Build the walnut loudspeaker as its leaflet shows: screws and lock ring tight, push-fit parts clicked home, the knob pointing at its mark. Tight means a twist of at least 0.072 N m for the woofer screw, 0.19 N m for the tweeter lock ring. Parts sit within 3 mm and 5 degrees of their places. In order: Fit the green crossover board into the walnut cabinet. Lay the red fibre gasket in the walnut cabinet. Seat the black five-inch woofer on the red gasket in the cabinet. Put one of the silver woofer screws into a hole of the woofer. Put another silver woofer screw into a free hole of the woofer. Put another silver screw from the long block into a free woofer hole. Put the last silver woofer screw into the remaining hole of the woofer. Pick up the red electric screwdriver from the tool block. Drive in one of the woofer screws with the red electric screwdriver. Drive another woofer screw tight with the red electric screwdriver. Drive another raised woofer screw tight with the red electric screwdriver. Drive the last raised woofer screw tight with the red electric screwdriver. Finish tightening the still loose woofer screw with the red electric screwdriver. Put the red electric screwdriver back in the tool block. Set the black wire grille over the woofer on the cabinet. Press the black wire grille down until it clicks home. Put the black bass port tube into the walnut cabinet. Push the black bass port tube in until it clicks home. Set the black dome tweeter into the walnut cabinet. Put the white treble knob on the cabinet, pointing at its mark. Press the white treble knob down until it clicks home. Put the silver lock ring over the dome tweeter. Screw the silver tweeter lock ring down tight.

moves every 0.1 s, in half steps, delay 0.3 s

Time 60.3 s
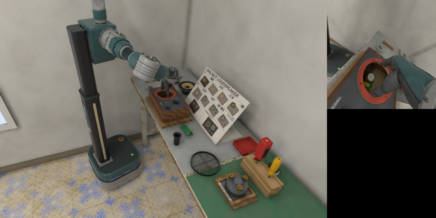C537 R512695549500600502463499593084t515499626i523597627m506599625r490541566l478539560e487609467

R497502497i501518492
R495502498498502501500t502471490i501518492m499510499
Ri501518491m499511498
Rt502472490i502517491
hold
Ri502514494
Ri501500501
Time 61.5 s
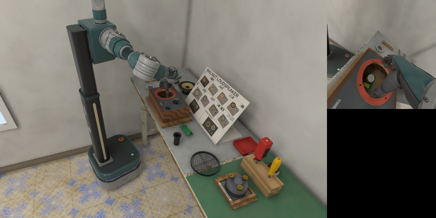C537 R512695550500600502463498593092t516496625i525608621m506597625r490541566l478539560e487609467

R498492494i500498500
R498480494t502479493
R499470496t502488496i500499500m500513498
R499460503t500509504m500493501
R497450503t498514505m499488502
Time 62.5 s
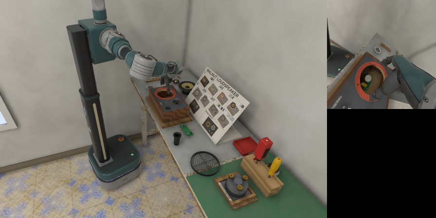C537 R512684548500600501464499593096t516491624i524600625m506603625r490541566l478539560e483606464

hold
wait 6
R499500503
hold
hold
hold
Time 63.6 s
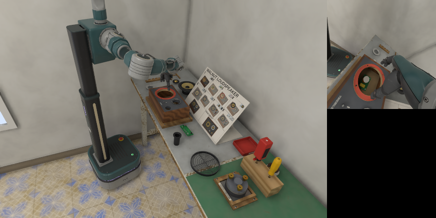C537 R512679548500600501464499593093t515493624i524601625m506601625r490541566l478539560e481605463

R503498516492492496500t500505500i500495500m500495500
R508498529487482492500t500510500i500489500m500490500
R512500538481474488500t500512500i500488500m500488500
R512500538478472487500t500511500i500488500m500488500
R512498545478472485500t500512500i500487500m500488500
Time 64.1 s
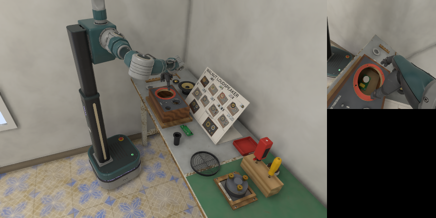C537 R512679549501600499462501593091t515494624i524600625m506600625r490541566l478539560e483606464

R516498552478470485500t500512500i500488500m500488500
R522500562479470482500t500511500i500488500m500488500
R525500570479470482500t500510500i500490500m500489500
R524500568481472483500t500509500i500495500m500495500
R520500563483472483500t500503500i500496500m500496500e555516582
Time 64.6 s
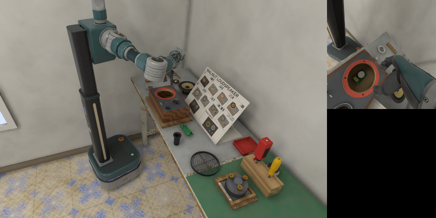C537 R517679559514598483443522579053t515512625i524579625m506581625r490541566l478539560e499614476

R519502559484472480500t500503500
R519504559486472478500t501503499i500497499m500497499r500500499
R520508557486472478500t500502500i500499500m500499500
R516512552486470478500i500501500
R514516544486470478500
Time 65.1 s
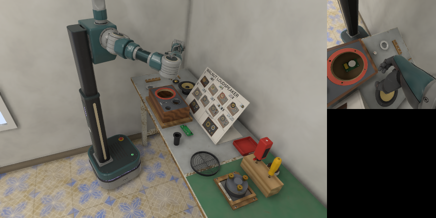C537 R524679575534590474430543557033t515522625i524569625m506570625r490541566l478539560e515621498

R511520536488470477500i500501500r500500501
R508526529489470474500
R504530522491470474500
R500536517493470475500
R501542515494470477500
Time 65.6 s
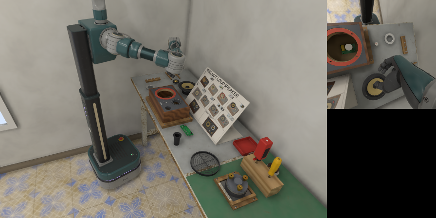C537 R530683587557578475429563532030t515524625i524570625m506569625r490540566l478539560e522624515

R501546515496472476500
R500546513496474478500
R499528509499484485500
R497510503
hold
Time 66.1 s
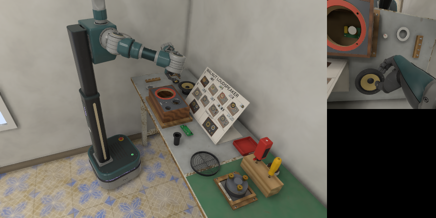C537 R533692592578562487439579510030t515524625i524570625m506569625r490540566l478539560e522628522

R497500499
hold
hold
hold
R502518499
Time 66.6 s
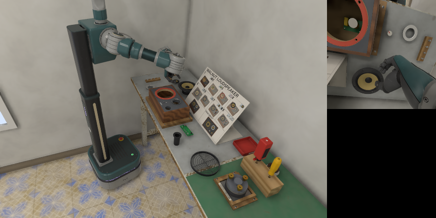C537 R533696594582557493444582506030t515524625i524570625m506569625r490540566l478539560e522630523

R508540497
R512554498
R515552499
R521536499
R522522496
R516506498
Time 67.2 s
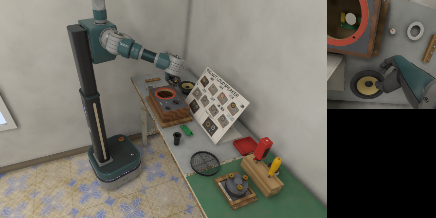C537 R535704593582557492443582506030t515524625i524570625m506569625r490540566l478539560e521633523

R504502499
hold
hold
hold
Rt500503500i500498500m500497500
